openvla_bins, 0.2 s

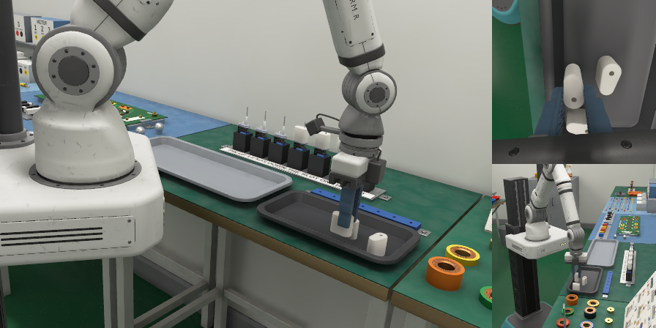R 177 92 837, -8 94 34, 55 -24 80, 21. Base. Camera 1212, 7 -94 -33

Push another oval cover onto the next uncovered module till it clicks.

126 98 133 128 128 128 34 128 128 128
